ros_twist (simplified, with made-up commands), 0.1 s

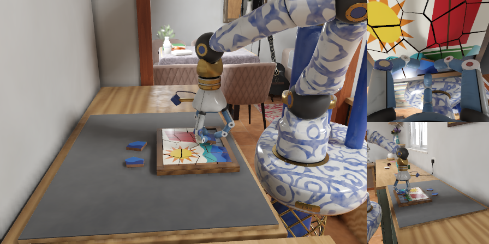R 198 -241 47, -3 1 -100, -99 16 3, 30, tips 0 -25 132, 19 12 132, -18 11 132. Base. Camera 941 0 407, -85 -37 -37, -39 92 0

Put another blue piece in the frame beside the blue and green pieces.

twist: {linear: {x: -0.007, y: 0.037, z: -0.014}, angular: {x: 0.01, y: 0.02, z: -0.26}}
gripper: {position: 0.015}
thumb: {thumb_x: 0.000, thumb_y: 0.000, thumb_z: 0.000}
index: {index_x: 0.000, index_y: 0.000, index_z: 0.000}
middle: {middle_x: 0.000, middle_y: 0.000, middle_z: 0.000}
cmd_vel: {linear: {x: 0.000, y: 0.000}, angular: {z: 0.00}}
